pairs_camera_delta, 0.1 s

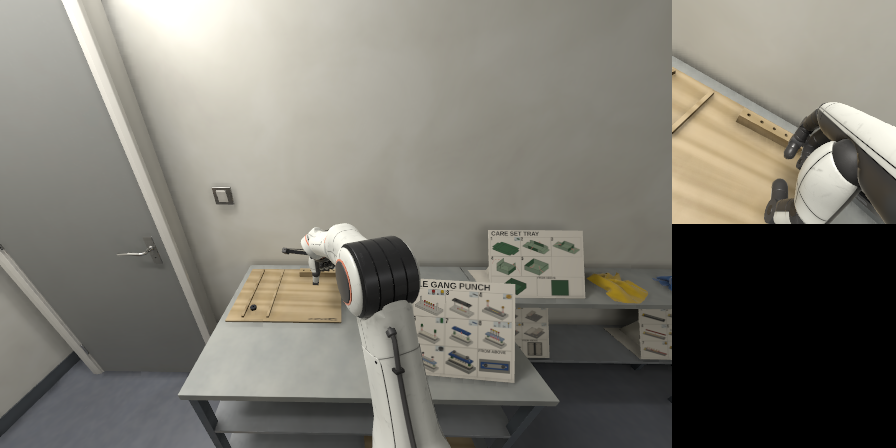R -75 225 956, -4 88 46, 12 -46 88, 20, tips 24 37 155, 24 95 157, 9 62 105, -14 57 94, -31 55 84. Base. Camera 756, 0 -89 -46

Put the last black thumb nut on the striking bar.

position x=-51 y=+10 z=-11 rotation rx=+0.0 ry=-1.8 rz=+0.2 grip=+1 thumb thumb_x=+0 thumb_y=+0 thumb_z=+0 index index_x=+0 index_y=+0 index_z=+0 middle middle_x=+0 middle_y=+0 middle_z=+0 ring ring_x=+0 ring_y=+0 ring_z=+0 little little_x=+1 little_y=+0 little_z=-1 | base forward=+0 left=+0 turn_left=+0.0
